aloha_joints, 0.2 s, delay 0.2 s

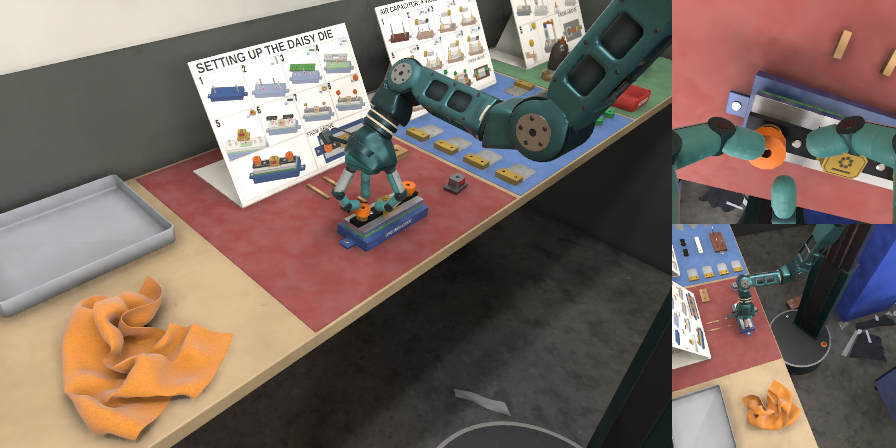R joints 33 17 75 40 -85 98, 459 -157 67, 1 1 -100, -67 -75 -1, 34, tips 0 -24 136, 23 13 136, -22 13 136. Torso joints 828. Base. Camera 278 685 656, 22 -77 -59, -96 -29 3
[0.568, 0.290, 1.310, 0.699, -1.489, 1.714, 0.23, 0.000, -0.024, 0.136, 0.023, 0.013, 0.136, -0.022, 0.013, 0.136, 0.828, 0.000, 0.000, 0.000]

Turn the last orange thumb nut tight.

[0.629, 0.290, 1.294, 0.701, -1.561, 1.611, 0.27, 0.000, -0.032, 0.141, 0.023, 0.013, 0.136, -0.023, 0.012, 0.136, 0.827, 0.000, 0.000, 0.001]
